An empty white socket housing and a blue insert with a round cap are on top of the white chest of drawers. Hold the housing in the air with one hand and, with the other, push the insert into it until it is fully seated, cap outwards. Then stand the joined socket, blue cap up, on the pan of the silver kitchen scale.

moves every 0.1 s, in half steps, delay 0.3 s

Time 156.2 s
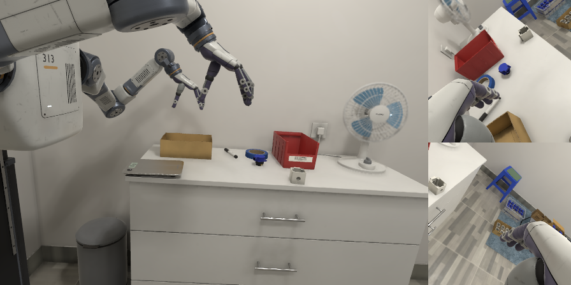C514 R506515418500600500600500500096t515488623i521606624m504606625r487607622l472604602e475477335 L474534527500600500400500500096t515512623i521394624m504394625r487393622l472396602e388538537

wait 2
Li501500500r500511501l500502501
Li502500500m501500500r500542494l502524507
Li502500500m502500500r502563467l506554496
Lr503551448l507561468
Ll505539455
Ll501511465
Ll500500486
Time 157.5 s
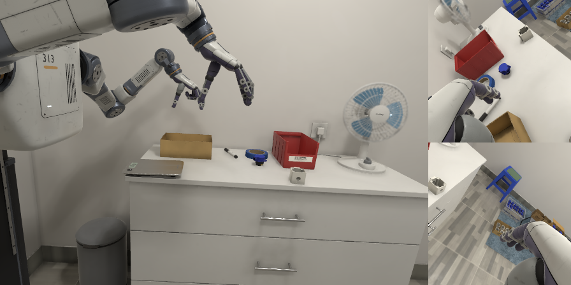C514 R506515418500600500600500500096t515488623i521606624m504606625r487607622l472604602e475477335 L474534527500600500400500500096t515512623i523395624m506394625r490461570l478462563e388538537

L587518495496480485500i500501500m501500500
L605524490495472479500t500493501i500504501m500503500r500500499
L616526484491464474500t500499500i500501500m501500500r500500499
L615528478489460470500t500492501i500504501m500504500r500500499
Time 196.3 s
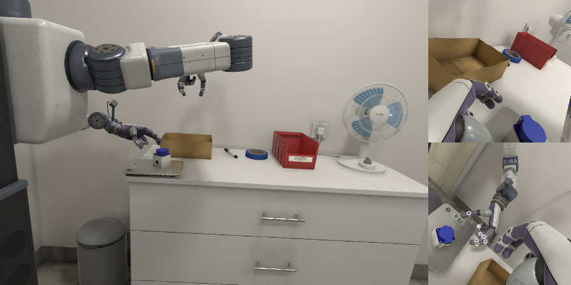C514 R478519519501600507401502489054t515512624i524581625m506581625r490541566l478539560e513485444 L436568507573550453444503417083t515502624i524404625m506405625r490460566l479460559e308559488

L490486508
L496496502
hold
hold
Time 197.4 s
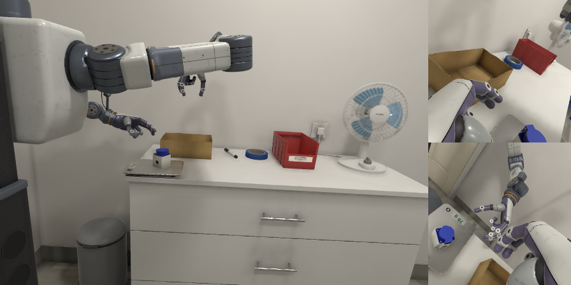C514 R478519519501600507401502489054t515512624i524581625m506581625r490541566l478539560e513485444 L431562510573549452444503417083t515502624i524404625m506405625r490460566l479461560e304555490

done
